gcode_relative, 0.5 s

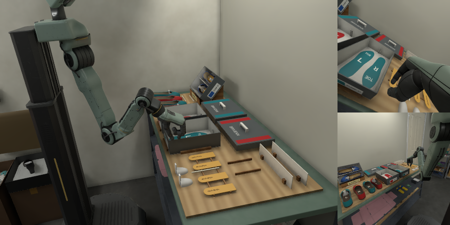R 490 -247 131, 1 6 -100, 100 -4 1, 4, tips 19 40 149, 22 72 150, 8 52 90, -13 48 80. Base. Camera 333 -1349 767, 11 90 -41, 99 -15 -7

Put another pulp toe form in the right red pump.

G91 G1 X-21.8 Y-106.5 Z-40.0 A-2.4 B0.4 C0.3 S3.6
